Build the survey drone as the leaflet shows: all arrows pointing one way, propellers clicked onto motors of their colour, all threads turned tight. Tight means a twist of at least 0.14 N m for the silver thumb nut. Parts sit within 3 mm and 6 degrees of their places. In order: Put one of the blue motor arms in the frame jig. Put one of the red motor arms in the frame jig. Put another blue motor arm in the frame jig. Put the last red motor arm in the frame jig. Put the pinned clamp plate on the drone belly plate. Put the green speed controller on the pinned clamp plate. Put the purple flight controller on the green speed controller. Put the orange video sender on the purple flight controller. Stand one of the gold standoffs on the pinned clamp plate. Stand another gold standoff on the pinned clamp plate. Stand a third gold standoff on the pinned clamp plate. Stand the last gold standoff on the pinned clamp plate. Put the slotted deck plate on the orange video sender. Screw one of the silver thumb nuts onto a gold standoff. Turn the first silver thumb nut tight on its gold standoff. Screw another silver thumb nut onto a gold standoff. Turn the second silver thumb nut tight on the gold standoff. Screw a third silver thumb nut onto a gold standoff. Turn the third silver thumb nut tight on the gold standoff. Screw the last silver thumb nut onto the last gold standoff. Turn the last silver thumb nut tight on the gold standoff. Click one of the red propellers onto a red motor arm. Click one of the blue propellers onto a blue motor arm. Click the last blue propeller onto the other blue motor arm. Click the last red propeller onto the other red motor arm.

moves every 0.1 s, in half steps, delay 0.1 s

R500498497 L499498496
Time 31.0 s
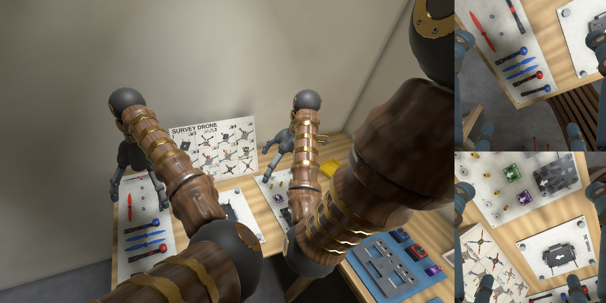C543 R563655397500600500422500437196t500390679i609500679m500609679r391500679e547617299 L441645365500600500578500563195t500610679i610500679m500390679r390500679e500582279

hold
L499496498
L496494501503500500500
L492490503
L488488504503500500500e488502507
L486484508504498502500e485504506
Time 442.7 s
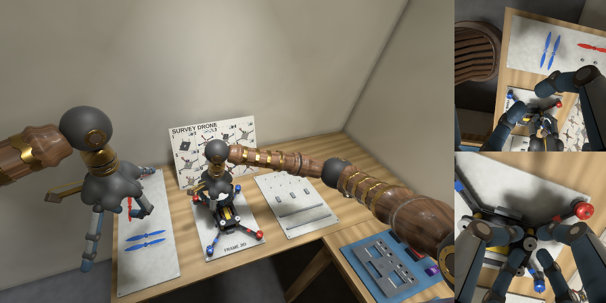C543 R496695382500600500493500600037t500472679i528500679m500528679r473500679e599633374 L437636330500600500403500523024t500522663i645500659m500478663r354500658e372571249

R503498498500400500500
R503498498500400500500e503458520
R502498499498400501500
R503498500498404501500e498462517
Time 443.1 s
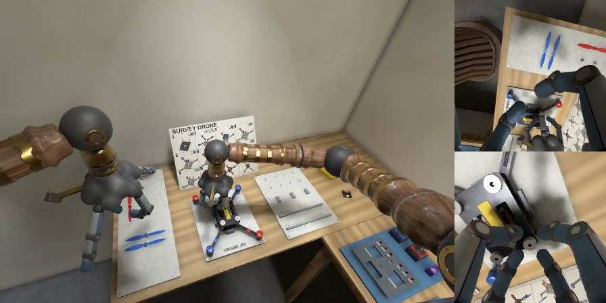C543 R496695382500600500425500567037t500472679i528500679m500528679r472500679e600624379 L437636330500600500403500523024t500522663i645500659m500478663r354500658e372571249

R504498499500406500500
R502498499500404500500
R502500499500404500500e494466512
R503498500500404500500
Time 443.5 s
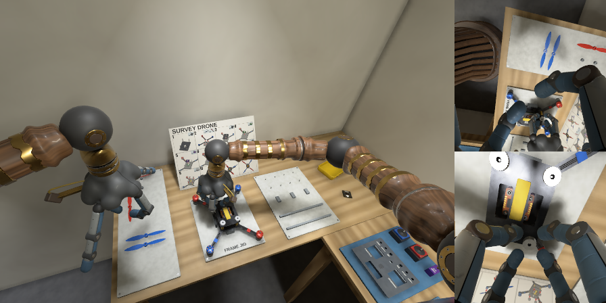C543 R496695382500600500400500499037t500472679i528500679m500528679r472500679e600616382 L437636330500600500403500523024t500522663i645500659m500478663r354500658e372571249

R503498498500404500500e493470510
R503500498500406500500
R502500499500428500500e493476508
R502498499498466501500
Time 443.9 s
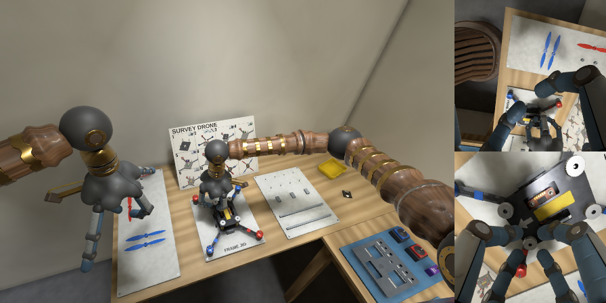C543 R496695382500600500422500438037t500472679i528500679m500528679r472500679e599610384 L437636330500600500403500523024t500522663i645500659m500478663r354500658e372571249

hold
R503500498500500500500
hold
Rt500505500i495500500m500495500r505500500
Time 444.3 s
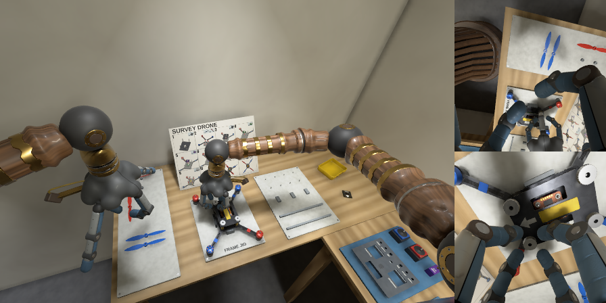C543 R496695382500600500424500435037t500472679i528500679m500528679r472500679e599610384 L437636330500600500403500523024t500522663i645500659m500478663r354500658e372571249

hold
Rt500505500i495500500m500495500r505500500
R504500499t500505500i495500500m500495500r506500500
Rt500505500i495500500m500495500r506500500
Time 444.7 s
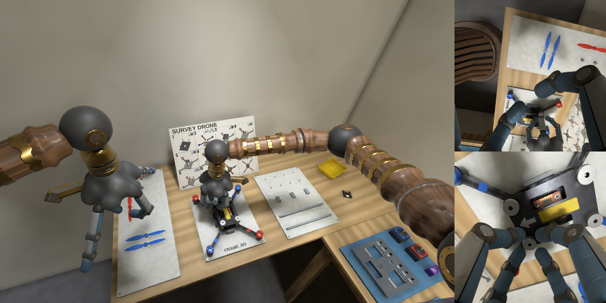C543 R496695382500600500424500435026t500478679i522501679m500523679r477500679e599610384 L437636330500600500403500523024t500522663i645500659m500478663r354500658e372571249

Rt500505500i495499500m500495500r506500500
Rt500505500i495499500m500494500r506500500
Rt500500499i495500500m500494500r501500499
Rt500504498i495500497m500494497r507500496
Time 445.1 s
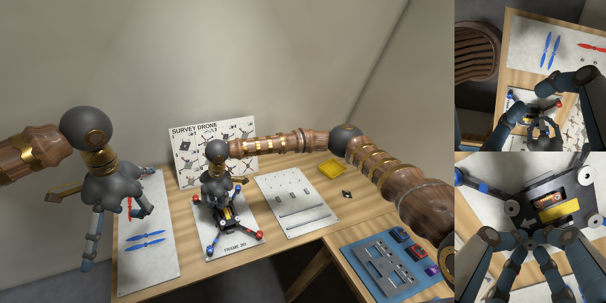C543 R496695382500600500424500435018t500481680i518500680m500519680r481500681e599609384 L437636330500600500403500523024t500522663i645500659m500478663r354500658e372571249

Rt500510494i486500491m500486491r517500490
Rt500517491i478500486m500478485r525500485
Rt500513493i483500490m500483490r520500489
hold
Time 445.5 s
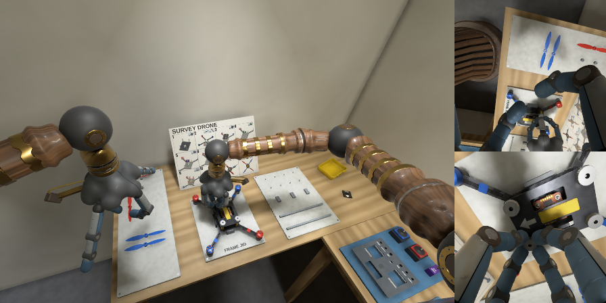C543 R496695382500600500424500435015t500483678i517500678m501517679r482501679e599610384 L437636330500600500403500523024t500522663i645500659m500478663r354500658e372571249

Ri482500490m499483490r520499489
R502500499500518500500t500511494i483500491r519499490
R502500499500548500500m498484491
R502502499501570502500t500513493i481501489m498481489r521498488
R503504498501576502500t500515492i478502487m497479487r523497486e501526492
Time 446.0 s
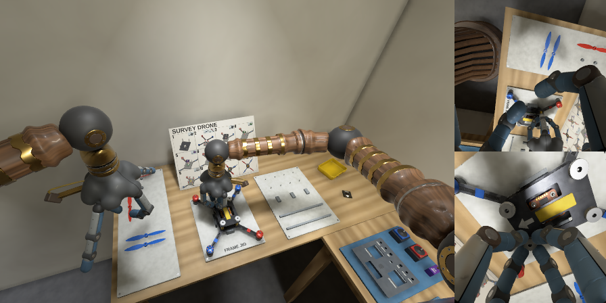C543 R496695382500600500411500455015t500483678i517498679m502517679r483502679e600613383 L437636330500600500403500523024t500522663i645500659m500478663r354500658e372571249

R503504498500576500500t500516490i476505485m496477485r525496484
R502504499500576500500m494477485r525495484
R502504499500560500500t500515491i478508486r524493485e500522493
Rm492478486r524492485
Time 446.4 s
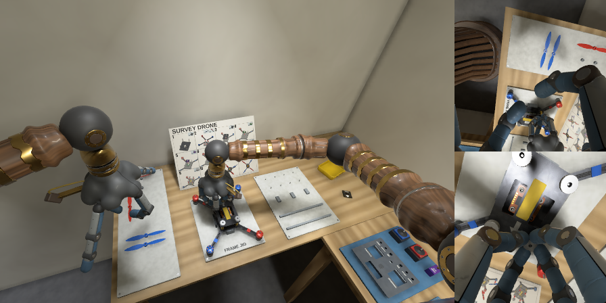C543 R496695382500600500400500509013t500484678i516496678m504516678r484504678e600618381 L437636330500600500403500523024t500522663i645500659m500478663r354500658e372571249

R502504499501506502500
Ri478510486m490478486r524489485
R502504499498502501500
Ri478512486m489478486r524488485
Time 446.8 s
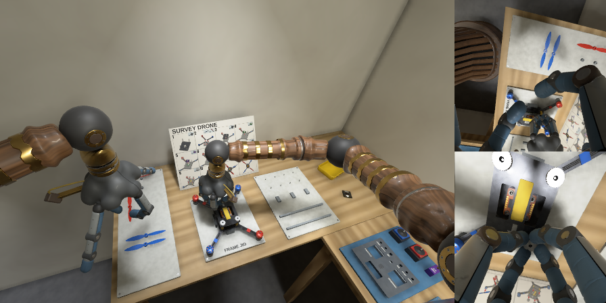C543 R496695382500600500401500516013t500484678i516496678m504516678r484504678e600618381 L437636330500600500403500523024t500522663i645500659m500478663r354500658e372571249

hold
R503504498501522502500i478512486m488478486
R503504498500562500500
R503504498500578500500e496530488
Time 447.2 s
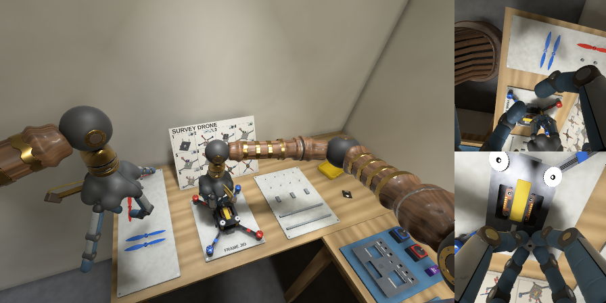C543 R496695382500600500404500528013t500484678i516501678m499516678r483503679e600621380 L437636330500600500403500523024t500522663i645500659m500478663r354500658e372571249

R503504498500548500500t501515491i478505486m494478486r525486483
R503504498500516500500
Ri478505486m496478486r526481483
hold
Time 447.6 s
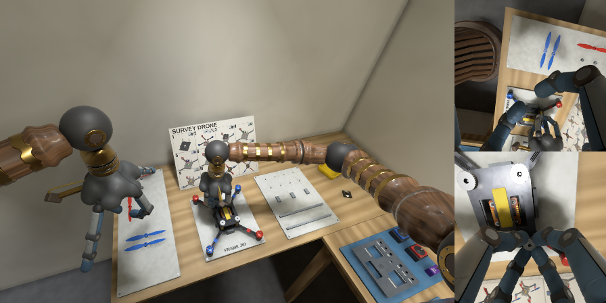C543 R496695382500600501416500554014t500483678i516501678m499516678r483506679e600623379 L437636330500600500403500523024t500522663i645500659m500478663r354500658e372571249

Rt500510495i485504492m497486492r518489490
Rt500503499i496501498m499497498r504497498
Rt500499500i501500500m500501500r499500500
Rt500498500i501500500m499501500r498500500
Rt500497500i502500500m499501500r498500500
Rt500497500i503500500m499502499r497500499
Rt500492501i509500501m500507500r492498500
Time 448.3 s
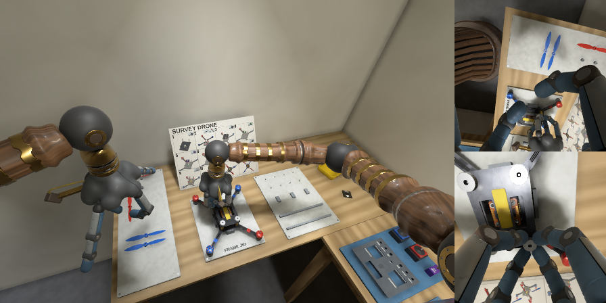C543 R496695382500600500417500555018t500482678i517501678m499519679r481506679e600623379 L437636330500600500403500523024t500522663i645500659m500478663r354500658e372571249

Rt500487501i513500501m500511500r491496500
Rt500485502i514500502m501509501r492495501
Rt500487502m501505501r496496500
R506496498t500489503i502499501 L503502500
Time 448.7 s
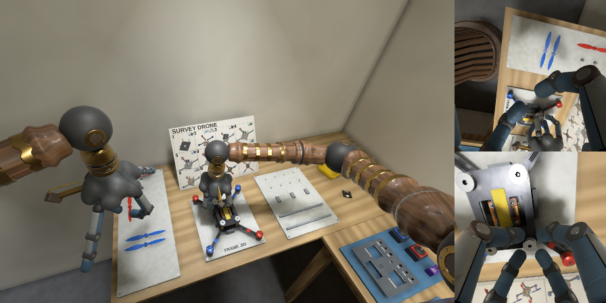C543 R496696382500600500417500556037t500472677i530501679m499528678r472502679e600623379 L437636330500600500403500523024t500522663i645500659m500478663r354500658e372571249

R513484500i498499500 L498510507500494500500
R525468504 L489524518500486500500
R554456509t500503501 L479542536500478500500
R585454514t500507500i499500500e577478500 L473560548500470500500e503532528
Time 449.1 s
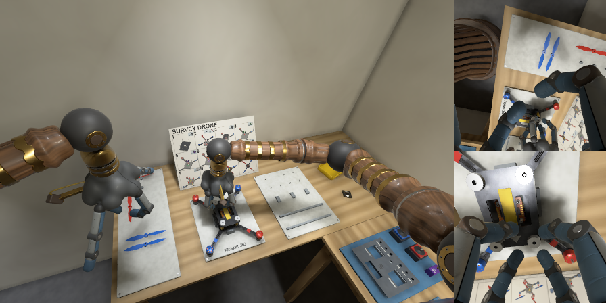C543 R500691382500600501417500555046t500463680i529500679m500529679r471501679e606621380 L434640333500600499401500516024t500522663i645500659m500478663r354500658e372575251

R606458518t500507499e595478494 L467572557501462502500e504538532
R614464519e602482486 L464578562501458502500e505546534
R617468520e604484479 L464580562503458500500e509550536
R617470520t500501500e602482473 L461580562502460503500e510548537
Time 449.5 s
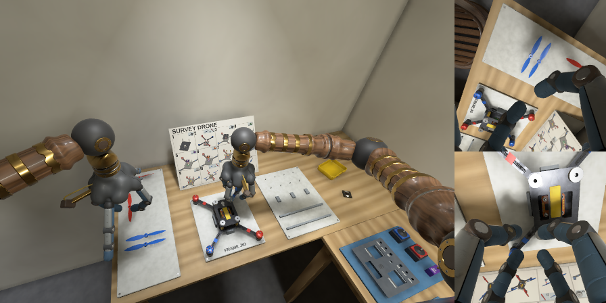C543 R522682387499600501417499555039t500470679i529500679m500529679r471501679e630617377 L427657346501600499401501487024t500522663i645500659m500478663r354500658e373584258

R617472520e600482467 L459580563502460503500e514550542
R620476520e598480461 L459580563501458502500e517552542
R620478520e595480457 L462580563503458500500e521552544
R617478520e590480450 L462580563504458502500e519550546
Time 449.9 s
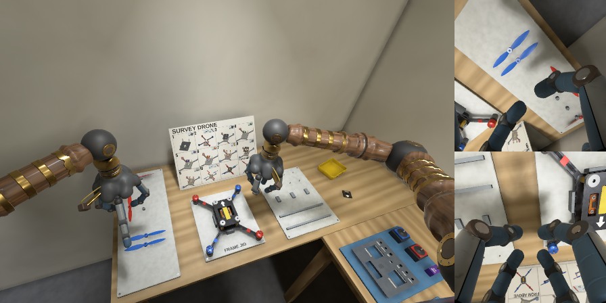C543 R548676392499600501417499555039t500471679i529500679m500529679r471501679e653612367 L417675360501600498410500457024t500522663i645500659m500478663r354500658e376595267

R617478520e586478448 L461580562502458503500
R617478520e581480445 L459578563502460503500
R617480520e574480442 L463576560504460502500
R612482519e565480444 L466570555504464502500
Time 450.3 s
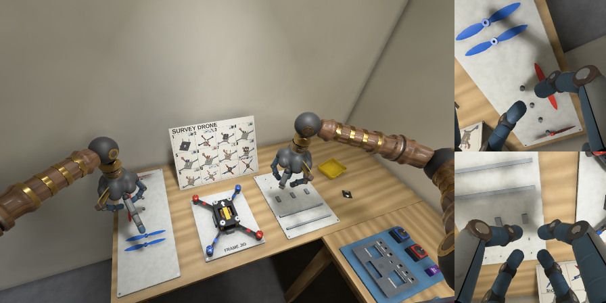C543 R574672396499600501417499555039t500471679i529500679m500529679r471501679e673608353 L408693374501600499428500431024t500522663i645500659m500478663r354500658e382605277

R595486514e550482453 L471558544501470502500
R576488511 L476544535501476502500
R550492507 L484528522504484502500
R528494504 L491514512504492502500
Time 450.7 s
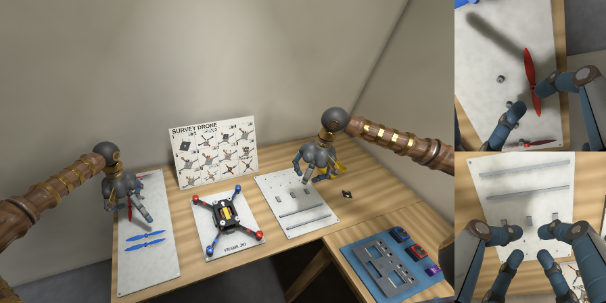C543 R594669400499600500417499555038t500471679i529500679m500529679r471501679e683605343 L403705383501600499444499417024t500522663i645500659m500478663r354500658e387612283

R510496500 L495506504
hold
hold
hold
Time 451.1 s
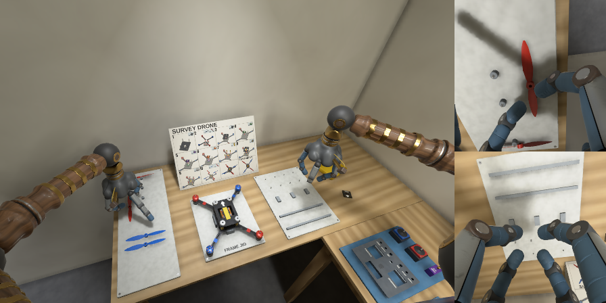C543 R596669400500600500417500555038t500471679i529500679m500529679r471501679e683605343 L402707385500600500446500416024t500522663i645500659m500478663r354500658e387612284

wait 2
R498498497
hold
R499498496
hold
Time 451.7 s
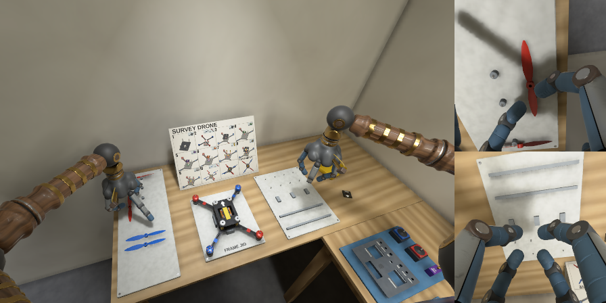C543 R596669400500600500417500555038t500471679i529500679m500529679r471501679e683605343 L402706385500600500446500416024t500522663i645500659m500478663r354500658e387612284

hold
L502512499500498500500
L500526500
L500538500
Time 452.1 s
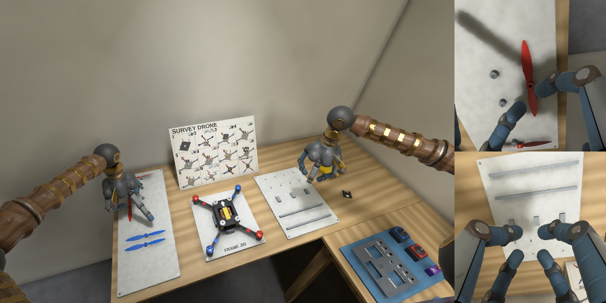C543 R596669400500600500417500555038t500471679i529500679m500529679r471501679e683605343 L402709385500600500446500416024t500522663i645500659m500478663r354500658e388614284

L499540498
L500532497
L500516497
L500506497
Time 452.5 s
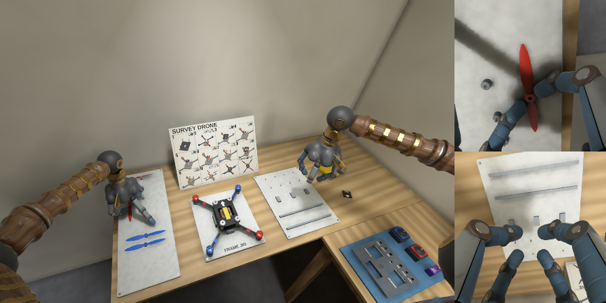C543 R596669400500600500417500555038t500471679i529500679m500529679r471501679e683605343 L402716385500600500446500416023t500521663i645500659m500478662r354500658e390618285

hold
hold
L502504499t500501501
Lt500498501m500502501
Lt500496501m500504501
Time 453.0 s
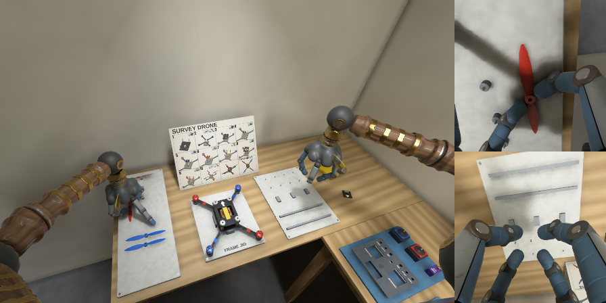C543 R596669400500600500417500555038t500471679i529500679m500529679r471501679e683605343 L402716385500600500446500416022t500521662i645500659m500479662r354500658e390618285

R499498498
Lt500496501m500504501
Lt500496501m500504501
Lt500496501m500504501
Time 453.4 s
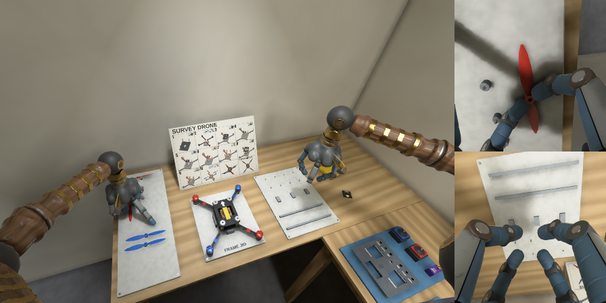C543 R596669400500600500417500555038t500471679i529500679m500529679r471501679e683605343 L402716385500600500446500416012t500515662i645500659m500484662r354500658e390618285

Lt500500499i500500499m500501499
Lt500499498i497500503m500504497r504500504
Li493500505m500504496r507500506
L499496496t500497499i493500505m500505498r508500507e500492507
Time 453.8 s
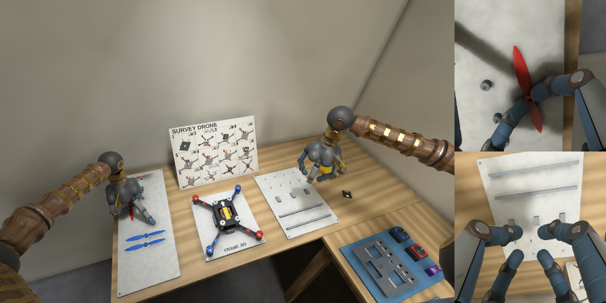C543 R596669400500600500417500555038t500471679i529500679m500529679r471501679e683605343 L402716385500600500446500416010t500515661i641500662m500485661r357500661e390618285

L499488496i493500505m500504498r508500507
L500482497i492500506r505500504
L502482499i492500505r504500503
L500488497t500497498i492500505r503500502
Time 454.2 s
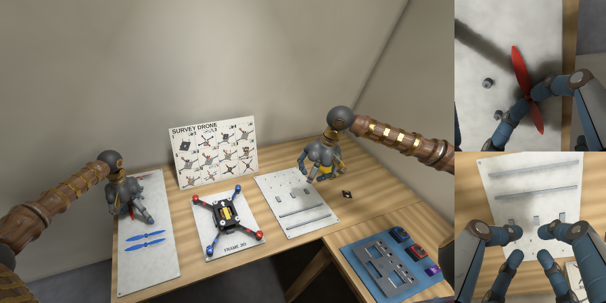C543 R596669400500600500417500555038t500471679i529500679m500529679r471501679e683605343 L402714385500600500446500416010t500515663i632500668m500485662r366500667e389616285

Li492500505m501504498
Li492500505
Lr502500501
L500498497r503500502
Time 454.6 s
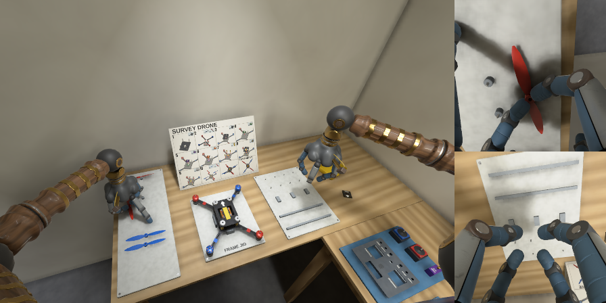C543 R596669400500600500417500555038t500471679i529500679m500529679r471501679e683605343 L402713385500600500446500416010t500515663i623500674m500485662r369500669e389615284

L504494495
L507488490500502500500r504500502
L516482481500506500500
L527476472500508500500
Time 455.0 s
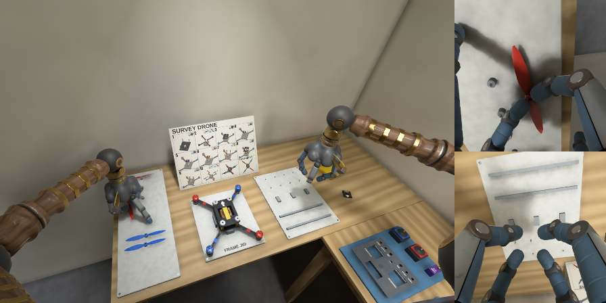C543 R596669400500600500417500555038t500471679i529500679m500529679r471501679e683605343 L404711383500600500444500417010t500515663i622500675m500485662r373500672e387615283

L543470470501514502500r503500502
L560468473501522502500r504500502e492482496
L573468478498532501500e497478510
L587468483498538501500e503480520
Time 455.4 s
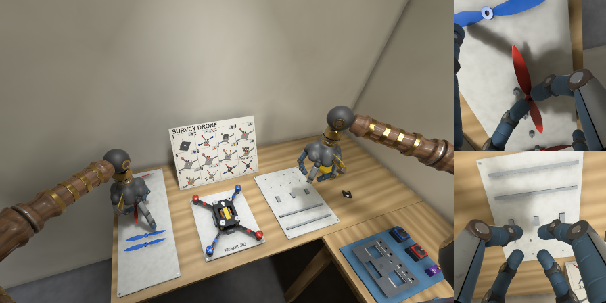C543 R596669400500600500417500555038t500471679i529500679m500529679r471501679e683605343 L416704377498600501431500427010t500515663i622500675m500485662r377500674e385611280

L597470490500542503500r502500501
L598472494498544504500
L600476500497546502500
L600478503497546502500e528482561
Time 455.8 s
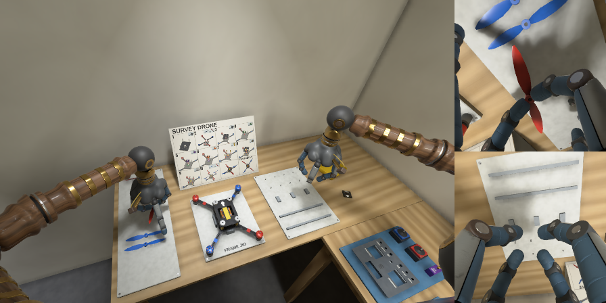C543 R596669400500600500417500555038t500471679i529500679m500529679r471501679e683605343 L438698376496600501411497454010t500515663i622500675m500485662r379500675e388607288

L600480507498546504500e533476568
L600482513498548504500
L599484519497548502500
L595488524497548502500
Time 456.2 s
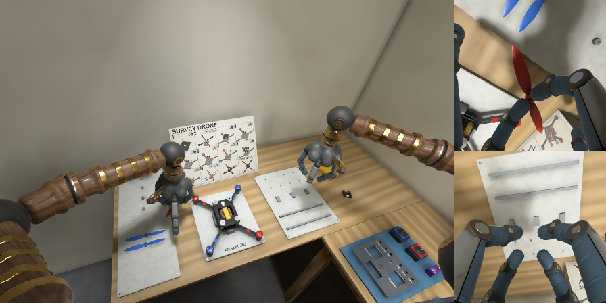C543 R596669400500600500417500555038t500471679i529500679m500529679r471501679e683605343 L460695380493600501401493489010t500515663i622500675m500485662r379500675e396603303

L587494530500546503500e558488571
L576498535500540503500
L554502539498530501500
L532508539498522501500
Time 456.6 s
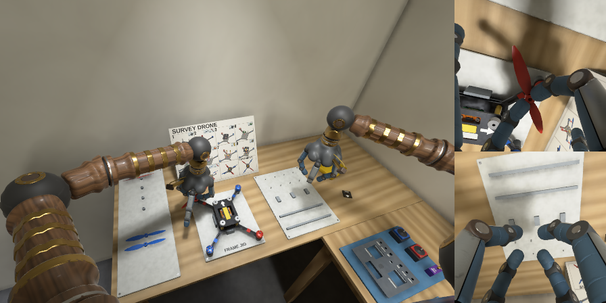C543 R596669400500600500417500555038t500471679i529500679m500529679r471501679e683605343 L477694388491600502402491520010t500514663i622500675m500485662r379500675e409601317

L513508530501514502500
L502506519
L498502507502502499500
hold
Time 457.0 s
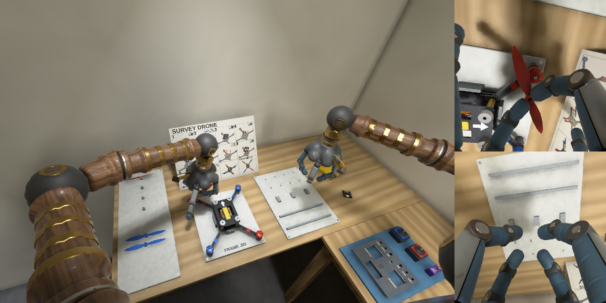C543 R596669400500600500417500555038t500471679i529500679m500529679r471501679e683605343 L478696393490600502404490527010t500514663i622500675m500485662r379500675e413602320

hold
L490506497500500497500
L480512497499500496500
L473516498498500494500
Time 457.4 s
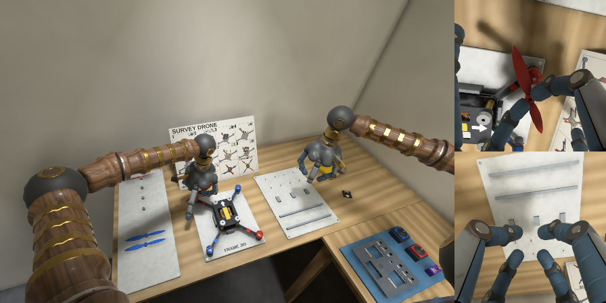C543 R596669400500600500417500555038t500471679i529500679m500529679r471501679e683605343 L477698393492600502404492527010t500514663i622500675m500485662r379500675e411603319

R498498497 L475516496500500493500
L484510495e491502492
L492504496
L499502498
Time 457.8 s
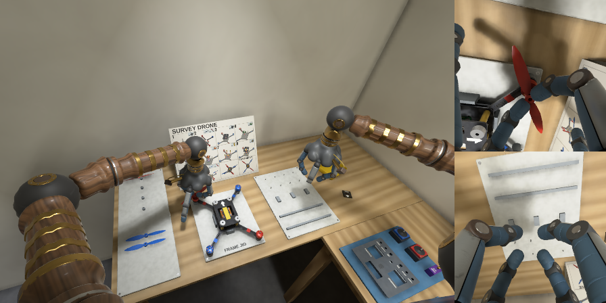C543 R596669400500600500417500555038t500471679i529500679m500529679r471501679e683605343 L473700393495600501404495527010t500514663i622500675m500485662r379500675e409604317

L500504497
L500506497
L498510497
L498510497
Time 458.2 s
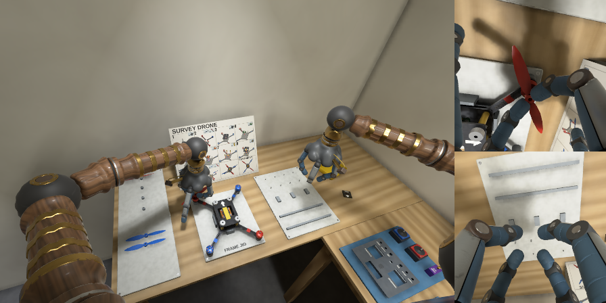C543 R596669400500600500417500555038t500471679i529500679m500529679r471501679e683605343 L473702393495600501404495527010t500514663i622500675m500485662r379500675e409605317

L498508497
hold
L500500497
hold
hold
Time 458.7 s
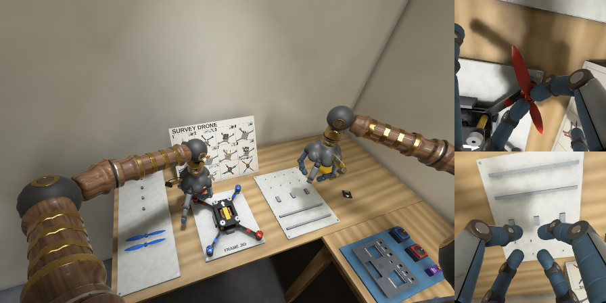C543 R596669400500600500417500555038t500471679i529500679m500529679r471501679e683605343 L473703393495600501404495527010t500514662i622500675m500485662r379500675e409606317

hold
hold
L498500497
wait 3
Lt500498499m500502499
Lt500500501m500501500
Lt500501500m500499500
Lt500502500m500498500
Lt500503499m500497499
Lt500503500m500497500
L499500498t500504500i502500499m500496500r498500499
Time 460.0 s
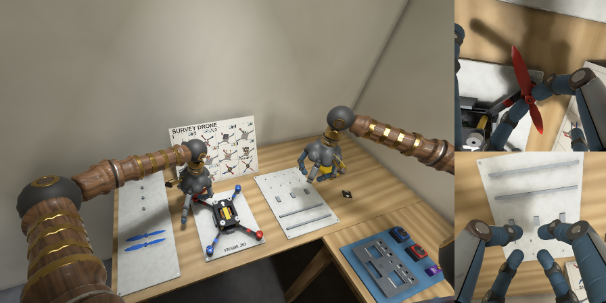C543 R596669400500600500417500555038t500471679i529500679m500529679r471501679e683605343 L473703393495600501404495527016t500518662i622500675m500482662r379500675e409606316

Li512500492r487500492
Li516500490r484500490
Li516500489r484500489
L500496497499500498500i513500490r486500490
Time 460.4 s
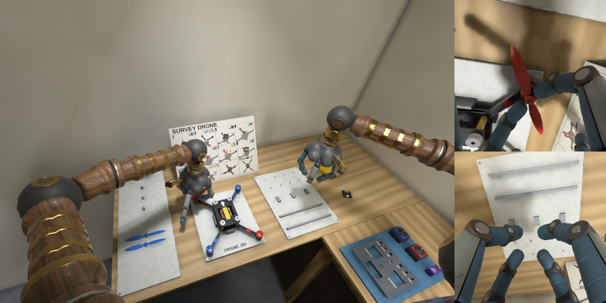C543 R596669400500600500417500555038t500471679i529500679m500529679r471501679e683605343 L473704393495600501404495527022t500520663i636500666m500479662r365500666e409606316

L499494498499500496500i509500493r490500492
L498492497498500494500i506500495
L498490497498500494500i503500497r498500498
L499492498499500496500i501500499r496500496
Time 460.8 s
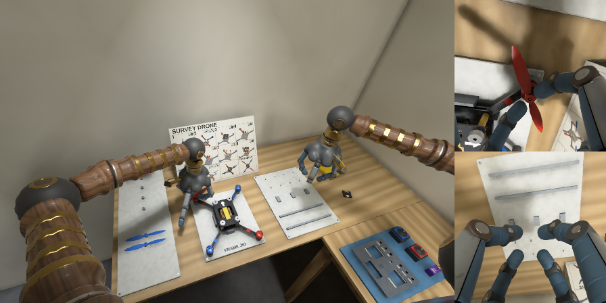C543 R596669400500600500417500555038t500471679i529500679m500529679r471501679e683605343 L473702393499600500404499527022t500521663i645500659m500479662r358500661e408606315

L500496497500500497500r495500496
L500498497
hold
Lt500497500m500502500r499500499
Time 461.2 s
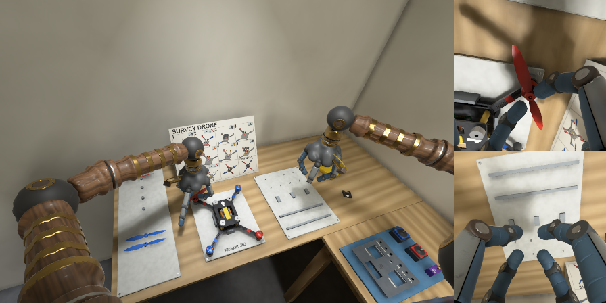C543 R596669400500600500417500555038t500471679i529500679m500529679r471501679e683605343 L473702393500600500404500527022t500521663i646500658m500479662r354500658e408607315

Lt500495500m500504500
hold
Lt500495500m500504500
Lt500495500m500504500
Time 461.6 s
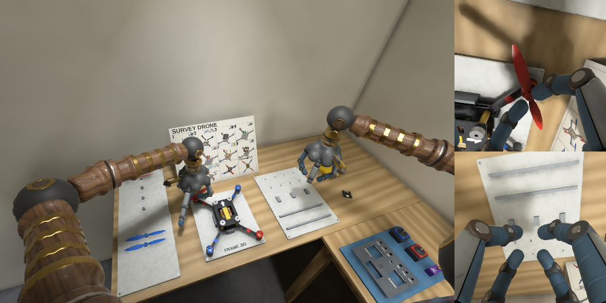C543 R596669400500600500417500555038t500471679i529500679m500529679r471501679e683605343 L473702393500600500404500527013t500515663i646500658m500483662r354500657e408606315

Lt500495500m500504500
Lt500499500m500505500
Lt500499499m500501499
L500502497t500496497i497500502m500505496r503500502
L499508498i495500504r504500503
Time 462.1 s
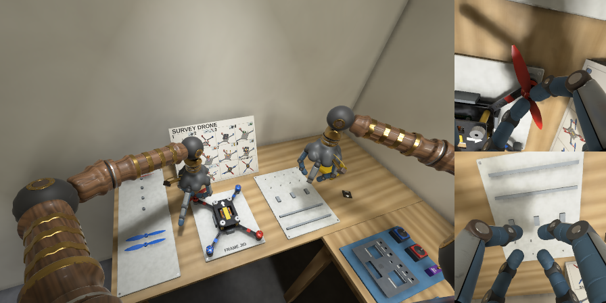C543 R596669400500600500417500555038t500471679i529500679m500529679r471501679e683605343 L473702393500600500404500527008t500513663i646500658m500486663r354500657e408606315

L498514497i495500505m500505497r505500504
L499518496i496500504r505500504
L499524496i496500503m500506497
Lt500495498i498500502m500507497r504500504
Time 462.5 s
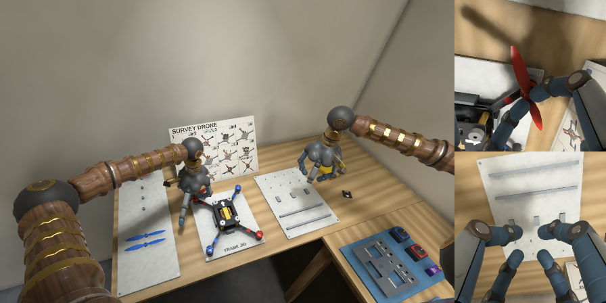C543 R596669400500600500417500555038t500471679i529500679m500529679r471501679e683605343 L473703393500600500404500527008t500513662i641500662m500485662r360500662e408607315

Lt500494498m500508497r504500503
Li497500502m500509496r505500503
Lt500493497i499500500m500510496r502500501
Lm500510495r503500502
